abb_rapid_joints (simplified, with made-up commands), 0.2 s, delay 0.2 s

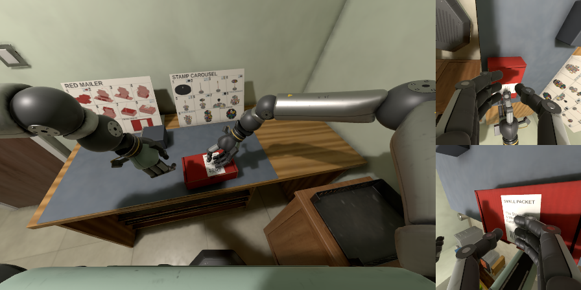R joints 100 31 -113 101 -38 25 -116, 500 20 105, -16 59 -79, 20 -77 -61, 20, tips 0 -19 145, 23 19 147, 0 19 146, -23 18 147. L joints 138 58 -127 144 -56 0 7, 429 182 193, 33 -25 -91, 92 28 26, 22, tips 0 21 145, 23 -19 146, 0 -19 147, -23 -18 147. Torso joints 736. Base. Head 0 48. Camera 134 1 611, 67 0 -75, 0 -100 0
T_ROB_R: MoveAbsJ [100.3,30.8,-113.0,100.8,-38.0,25.2,-116.4], v10, fine, tool0;
T_ROB_R: g_MoveTo 19.9;
T_ROB_R: Set_thumb [0.0,-19.1,144.7];
T_ROB_R: Set_index [23.0,18.6,146.9];
T_ROB_R: Set_middle [0.0,18.5,146.5];
T_ROB_R: Set_ring [-23.0,17.9,146.5];
T_ROB_L: MoveAbsJ [137.5,58.2,-126.9,144.0,-56.4,0.0,7.3], v10, fine, tool0;
T_ROB_L: g_MoveTo 22.2;
T_ROB_L: Set_thumb [0.0,20.6,145.1];
T_ROB_L: Set_index [23.0,-18.5,146.1];
T_ROB_L: Set_middle [0.0,-19.3,146.9];
T_ROB_L: Set_ring [-23.0,-18.4,146.8];
Set_torso [736.4];
Set_base [0.0,0.0,0.0];
Set_head [0.0,48.0];

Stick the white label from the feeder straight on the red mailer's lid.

T_ROB_R: MoveAbsJ [98.6,28.5,-112.5,100.4,-37.3,23.3,-115.5], v60, fine, tool0;
T_ROB_R: Set_thumb [0.0,-19.9,144.6];
T_ROB_R: Set_index [23.0,18.0,147.0];
T_ROB_R: Set_middle [0.0,18.7,146.9];
T_ROB_R: Set_ring [-23.0,18.6,146.7];
T_ROB_L: g_MoveTo 22.8;
T_ROB_L: Set_thumb [0.0,20.2,145.4];
T_ROB_L: Set_index [23.0,-18.6,146.1];
T_ROB_L: Set_middle [0.0,-19.6,146.1];
T_ROB_L: Set_ring [-23.0,-18.7,146.9];
Set_base [-0.1,-0.1,0.0];
